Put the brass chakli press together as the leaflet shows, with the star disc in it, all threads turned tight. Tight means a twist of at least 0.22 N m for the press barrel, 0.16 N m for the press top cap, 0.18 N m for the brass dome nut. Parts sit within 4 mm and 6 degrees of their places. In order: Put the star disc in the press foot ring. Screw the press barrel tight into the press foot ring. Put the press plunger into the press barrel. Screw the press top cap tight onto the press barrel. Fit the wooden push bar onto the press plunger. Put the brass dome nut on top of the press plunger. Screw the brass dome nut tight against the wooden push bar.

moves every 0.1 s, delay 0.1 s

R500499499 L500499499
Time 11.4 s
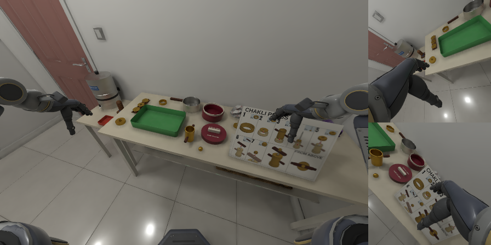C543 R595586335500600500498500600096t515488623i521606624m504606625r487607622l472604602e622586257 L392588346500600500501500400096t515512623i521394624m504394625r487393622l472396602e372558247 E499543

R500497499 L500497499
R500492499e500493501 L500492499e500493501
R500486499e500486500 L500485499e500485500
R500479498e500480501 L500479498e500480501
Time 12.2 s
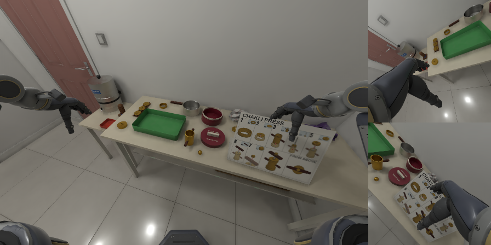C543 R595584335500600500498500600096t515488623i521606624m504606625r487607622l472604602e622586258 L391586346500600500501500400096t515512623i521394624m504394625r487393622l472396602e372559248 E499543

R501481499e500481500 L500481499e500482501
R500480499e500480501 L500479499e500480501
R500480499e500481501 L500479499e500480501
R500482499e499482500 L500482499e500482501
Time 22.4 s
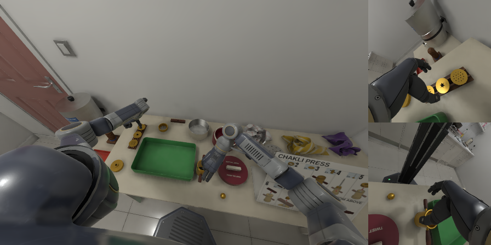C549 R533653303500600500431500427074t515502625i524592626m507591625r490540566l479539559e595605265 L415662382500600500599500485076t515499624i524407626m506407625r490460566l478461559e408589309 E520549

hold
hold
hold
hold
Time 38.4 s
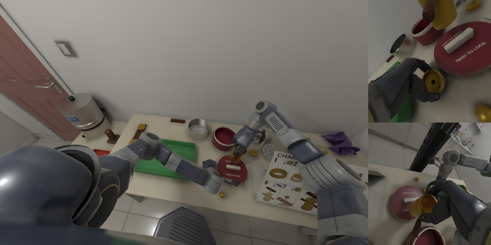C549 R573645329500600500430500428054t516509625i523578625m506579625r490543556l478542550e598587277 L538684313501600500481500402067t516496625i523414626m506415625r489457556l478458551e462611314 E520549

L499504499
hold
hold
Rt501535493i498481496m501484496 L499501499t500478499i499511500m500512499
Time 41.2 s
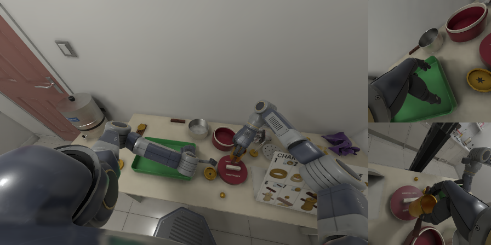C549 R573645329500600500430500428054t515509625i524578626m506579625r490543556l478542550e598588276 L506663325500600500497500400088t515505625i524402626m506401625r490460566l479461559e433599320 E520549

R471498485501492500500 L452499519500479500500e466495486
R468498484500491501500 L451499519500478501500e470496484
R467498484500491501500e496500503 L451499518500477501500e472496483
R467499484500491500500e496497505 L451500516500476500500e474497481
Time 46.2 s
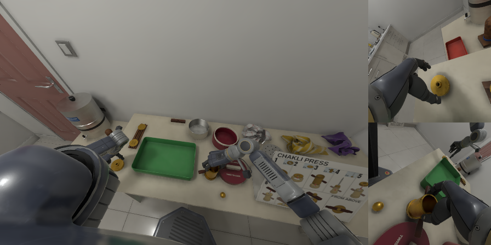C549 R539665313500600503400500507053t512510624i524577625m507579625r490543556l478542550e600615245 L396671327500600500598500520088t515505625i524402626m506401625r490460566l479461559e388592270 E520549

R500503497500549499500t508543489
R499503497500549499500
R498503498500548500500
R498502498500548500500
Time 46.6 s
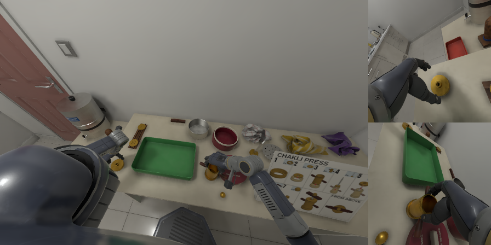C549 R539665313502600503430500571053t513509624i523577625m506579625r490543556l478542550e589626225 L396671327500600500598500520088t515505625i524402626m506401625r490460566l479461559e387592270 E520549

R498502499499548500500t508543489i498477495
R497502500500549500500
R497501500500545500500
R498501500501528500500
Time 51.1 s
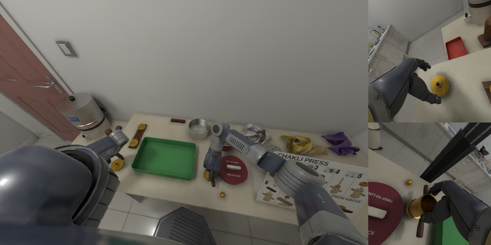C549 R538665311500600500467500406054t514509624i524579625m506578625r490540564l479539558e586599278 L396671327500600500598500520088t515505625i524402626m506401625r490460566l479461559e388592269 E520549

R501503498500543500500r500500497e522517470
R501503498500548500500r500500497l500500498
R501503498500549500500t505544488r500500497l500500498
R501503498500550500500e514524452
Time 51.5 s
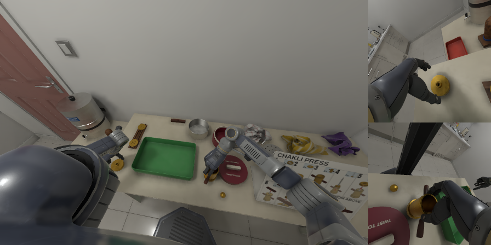C549 R538665311500600501418500443054t513510624i524578625m505578625r490540560l479539555e595606266 L396671327500600500598500520088t515505625i524402626m506401625r490460566l479461559e388592270 E520549

R501503498500550500500r500501497l500501498
R501503498500550500500
R501503497499550500500
R501503497499549500500t507544488r499501499l500501499e482525449
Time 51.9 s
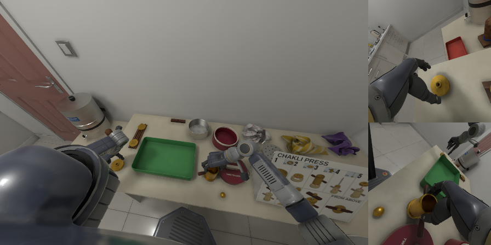C549 R538665311500600500401500515053t513510624i524578625m505579625r491541557l479540552e598617245 L396671327500600500598500520088t515505625i524402626m506401625r490460566l479461559e388592270 E520549

R501503497500549500500
R500504497500549500500
R499503497499550500500r500502499l500501499e451523460
R499503497499550500500
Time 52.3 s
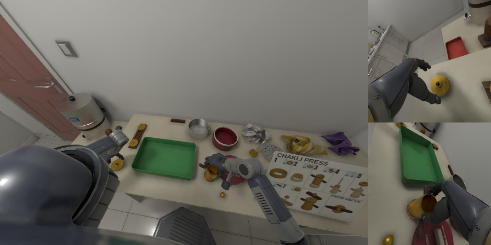C549 R539665311500600500437500577053t514510624i524578625m505579625r490541557l478541552e585628224 L396671327500600500598500520088t515505625i524402626m506401625r490460566l479461559e388592270 E520549

R499502499500546500500
R499502500500528500500
R498502499500510500500
hold
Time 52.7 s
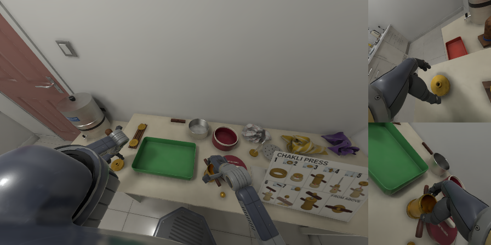C549 R539665312500600500485500599053t515509624i524578625m505578625r490543556l478542551e572632216 L396671328500600500598500520088t515505625i524402626m506401625r490460566l479461559e388592270 E520549

hold
R500500499t503534493i498483497m501483496
R500499498500499500500t501512499i499494499m500494499
R500499498500492500500t500499500i500501500m500501500
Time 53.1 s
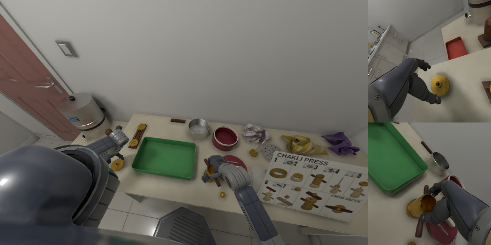C549 R538665311500600499485501599054t516509624i524578625m505578625r490543556l478542551e572633216 L396671328500600500598500520088t515505625i524402626m506401625r490460566l479461559e388592270 E520549

R500499497500483500500t500498500i500502500m500502500
R501500497500469500500t499498500i500503500m500503500
R501501497500457500500t499497500i500503500m500504500
R501501498500452500500t500494500i500510500m500510500r500498504l501498502
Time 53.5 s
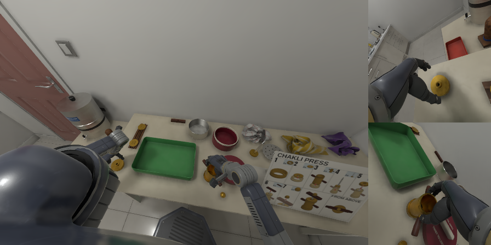C549 R538665311500600499452501588061t515506624i524582625m505582625r490543556l478542551e575632217 L396671327500600500598500520088t515505625i524402626m506401625r490460566l479461559e388592270 E520549

R501499499501451501500t500496500i500510500m501510500r500499504l500499503
R501498500501451501500t500499500i500505500m501505500r500498507l501498505
R501499499500451501500t500502500i500499500m501500500l500499503
R500499499500451501500r500500503l501498503
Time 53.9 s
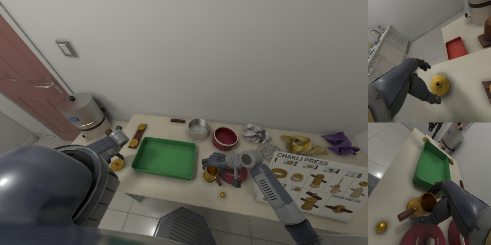C549 R538665311501600500405501532074t515502624i524591625m506591625r490541562l479540555e592624233 L396671327500600500598500520088t515505625i524402626m506401625r490460566l479461559e387592270 E520549

R500499499500451501500r500500502l501499503
R500499498500451500500r500500502
R500499498500451500500r500500502l500500502
R500500499500451501500e486475548
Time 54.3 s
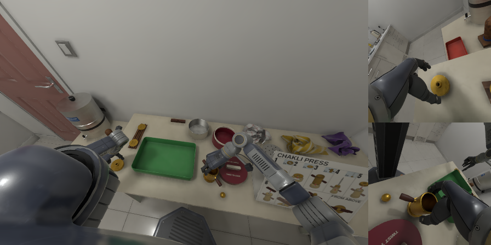C549 R538665311501600500409501459071t515504624i524590625m506590625r490540565l479539558e597612255 L396671327500600500598500520088t515505625i524402626m506401625r490460566l479461559e387592270 E520549

R500500499500451501500r500500501
R501500499500451500500
R501500498500455500500e476481532
R501499498500472500500
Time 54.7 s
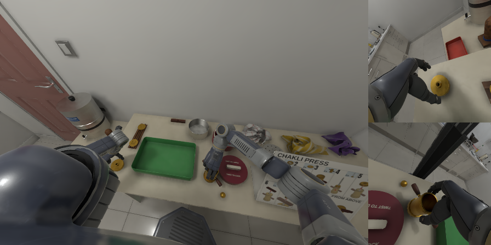C549 R538665311500600500460500408071t515504624i524590625m506590625r490541566l479539559e589602274 L396671327500600500598500520088t515505625i524402626m506401625r490460566l479461559e387592269 E520549

R501499499
R501500499
hold
hold
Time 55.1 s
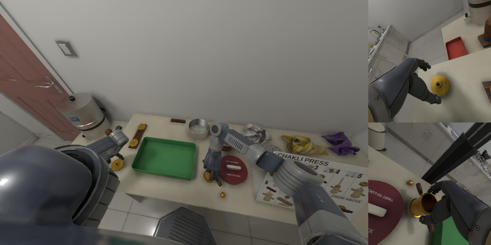C549 R538665311500600500475500403071t515504624i524590625m506590625r490541566l479539559e585599279 L396671327500600500598500520088t515505625i524402626m506401625r490460566l479461559e388592269 E520549

hold
R499500497t500505500i500495500m500495500
hold
R500500497t500505500i500495500m500495500
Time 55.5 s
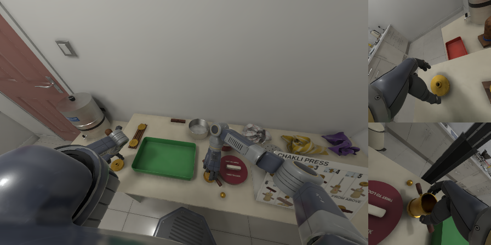C549 R538665310500600500475500403066t515506624i524587625m506587625r490541566l479539559e585599279 L396671327500600500598500520088t515505625i524402626m506401625r490460566l479461559e388592269 E520549

Rt499504500i500495500m500495500
Rt499504500i500495500m500495500
R501499499t500499500i500495500m500495500
Rt500507500m500497499
Rt501525497i499489499m500489498r500500497l500501498
Rt503540491i498482497m500483495l501500497
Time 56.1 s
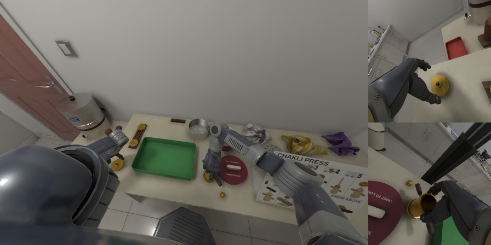C549 R538665310500600500475500403057t515509625i524581625m506581626r490541566l479539559e586600279 L396671327500600500598500520088t515505625i524402626m506401625r490460566l479461559e388592269 E520549

R501500499500501500500t504543488i498479496m500480494r500500497l501501497
R500501498500507500500t504544487i498477495m500477493r500500497l501501498
R500502498500517500500r500500497l500500498
R501503498501531500500r500500497l500500498
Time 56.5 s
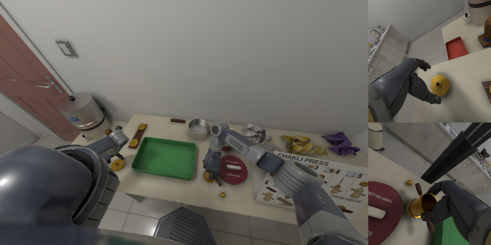C549 R538665310500600500471500404053t515512625i525580625m506581625r490541562l479540556e586600278 L396671327500600500598500520088t515505625i524402626m506401625r490460566l479461559e388592269 E520549

R501503498501543500500r500500497l500500498e522517469
R501503499500548500500
R501503499500549501500r500501497l500501498
R501503499500550500500e513525451
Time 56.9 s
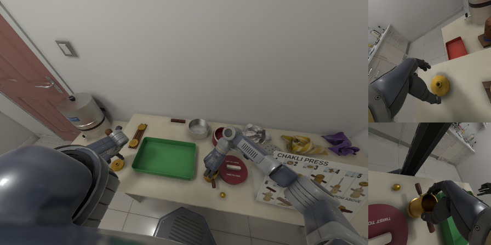C549 R538666310501600500424500436053t514512625i525580625m507581625r490540559l479540553e594607266 L396671327500600500598500520088t515505625i524402626m506401625r490460566l479461559e388592270 E520549

R500503499500550500500
R500503499500550500500t506543487r499501499l500501499
R501503499500550500500e490526447
R501503499500549500500
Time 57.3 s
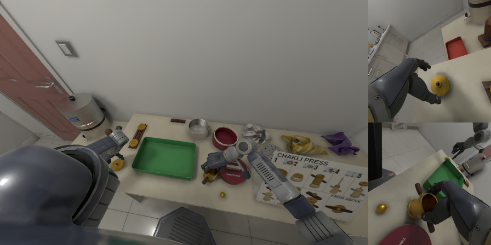C549 R538666311500600500400500505053t514512624i525580625m507581625r490542557l478541552e597618244 L396671327500600500598500520088t515505625i524402626m506401625r490460566l479461559e388592270 E520549

R501503499500549500500
R500503499500550499500
R500503499500550499500
R500503499500548500500
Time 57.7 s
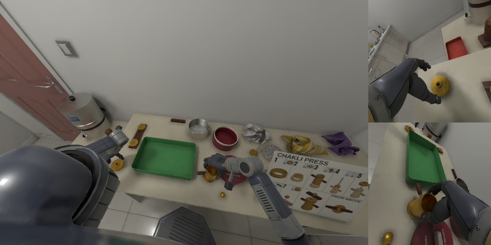C549 R538666311500600500430501571053t515512624i525580625m507581625r490542556l478542551e584629223 L396671328500600500598500520088t515505625i524402626m506401625r490460566l479461559e388592270 E520549

R500502500500545500500t507543487i496477496r500501499
R500501500500530500500
hold
hold
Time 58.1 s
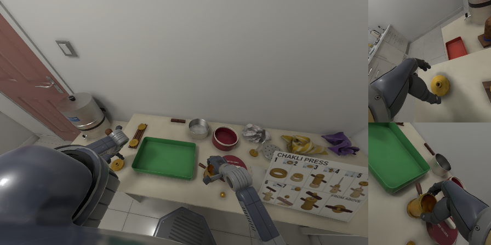C549 R538666311500600500483500599053t516511625i524580625m506580625r490543556l478542551e572632215 L396671328500600500598500520088t515505625i524402626m506401625r490460566l479461559e388592270 E520549

Rt504544486m499479494
Rt502536492i498482497m500483496
R500500499t501514499i499493500m500494499
R500499499t500499500i500501500m501501500
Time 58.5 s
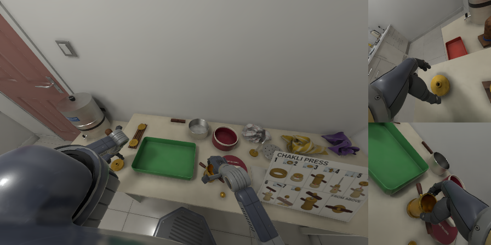C549 R538666311500600500485500599054t517511625i523580625m505580625r490543556l478542551e572632215 L396671328500600500598500520088t515505625i524402626m506401625r490460566l479461559e388592270 E520549

R499499498500493500500t500498500i500502500m501502500
R499499497500484500500t500498500i500503500m501503500
R500499496500471500500t500497500i500504500m500504500
R500500496500460500500t499492500i500510500m500510500r500499502l500499501
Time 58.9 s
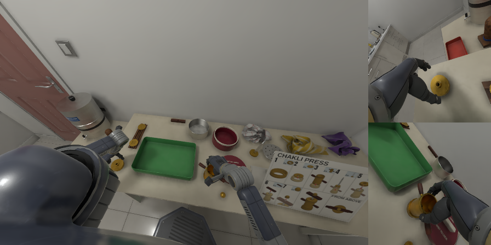C549 R538665310500600499468501595061t517508625i523584626m506583625r490543556l478542551e573632215 L396671327500600500598500520088t515505625i524402626m506401625r490460566l479461559e388592270 E520549

R501501497500454500500t498494500i500509500m500510500r500498506l501498505
R501500499501451501500t498498500i500503500m500506500r500499505l500499504
R501499500501451501500i500498500m500499500r500499503l500499503
R501498500500451501500t499502500m500496500r500500502l500500502
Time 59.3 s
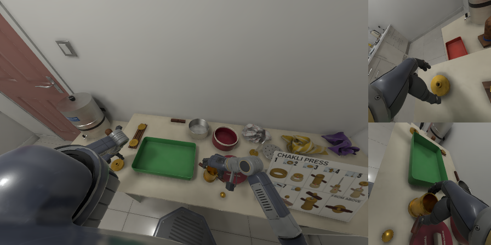C549 R538666310501600500414501552075t516502625i523591626m506593625r490541561l478540555e584629225 L396671328500600500598500520088t515505625i524402626m506401625r490460566l479461559e388592270 E520549

R500498500500451501500r500500502
R499499499500451501500r500500502l501500502
R499500498500451501500r500500502
R500499499500451501500r500500502l500500502e496472552
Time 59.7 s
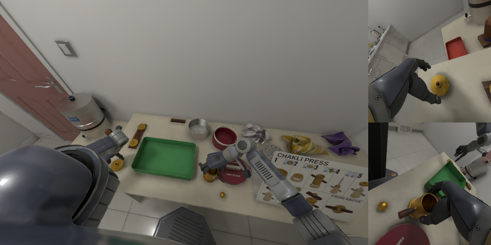C549 R538665310501600500402501480071t515504625i523590626m506589625r490541563l478540557e596617248 L396671327500600500598500520088t515505625i524402626m506401625r490460566l479461559e387592270 E520549

R501499499500451500500r500500502l500500502
R501500499501451500500
R500500498500451501500r500499501
R500500498500453500500e477479535
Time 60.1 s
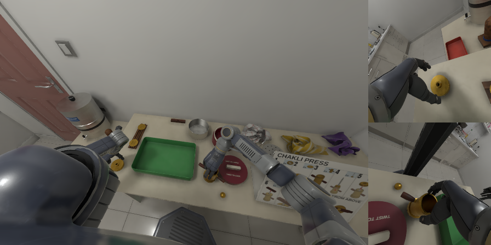C549 R538666310500600500442500419071t515504625i523590626m506589625r490541565l478540559e591606269 L396671327500600500598500520088t515505625i524402626m506401625r490460566l479461559e388592269 E520549

R501499499500468500500
hold
hold
hold
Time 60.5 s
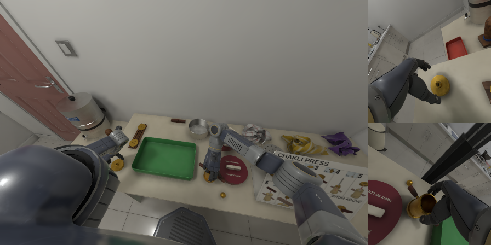C549 R538665310500600500476500403071t515504625i523590626m506589625r490540566l478540559e585600278 L396671327500600500598500520088t515505625i524402626m506401625r490460566l479461559e388592269 E520549

hold
R500500499
hold
R500501499
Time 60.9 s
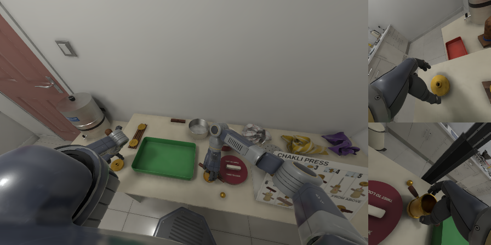C549 R538665310500600500476500403071t515504625i523590626m506589625r490540566l478540559e585600278 L396671327500600500598500520088t515505625i524402626m506401625r490460566l479461559e388592269 E520549

hold
hold
hold
Rt500503500i500496500m500495500
hold
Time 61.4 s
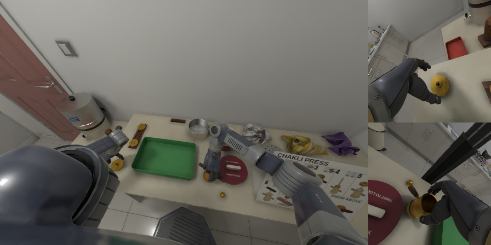C549 R538666310500600500476500403070t515504625i523589626m506589625r490540566l478540559e585600278 L396671327500600500598500520088t515505625i524402626m506401625r490460566l479461559e388592269 E520549

Rt500503500i500496500m500495500
Rt500503500i500496500m500495500
Rt500503500i500496500m500495500
Rt500504500i500496500m500495500
